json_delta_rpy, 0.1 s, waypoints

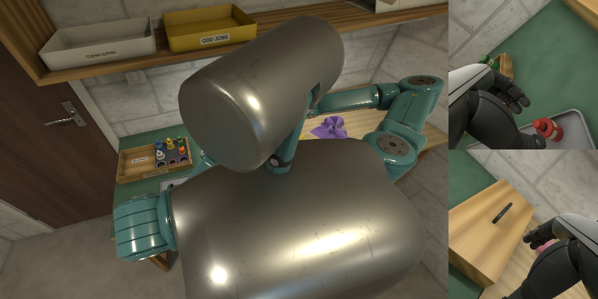R 429 -240 1004, 0 0 -100, 100 0 0, 96, tips 15 -12 123, 21 106 124, 4 106 125. L 436 74 879, 0 1 -100, -96 -27 0, 43, tips 15 -18 124, 21 -76 125, 4 -77 126. Base. Camera -124 124 1609, 65 -14 -75, -27 -96 -6

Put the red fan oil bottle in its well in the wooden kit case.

{"right": {"position": {"x": 1.0, "y": -0.8, "z": -0.8}, "rotation": {"roll": 0.1, "pitch": 0.0, "yaw": 0.0}}, "left": {"position": {"x": -2.2, "y": -4.7, "z": -9.1}, "rotation": {"roll": -0.3, "pitch": 0.1, "yaw": 0.7}, "grip": 0.44, "thumb": {"thumb_x": 0.1, "thumb_y": 0.6, "thumb_z": 0.0}, "index": {"index_x": -0.1, "index_y": 1.0, "index_z": 0.0}, "middle": {"middle_x": 0.1, "middle_y": 0.9, "middle_z": -0.1}}, "base": {"forward": 0.0, "left": -0.3, "turn_left": 0.0}}
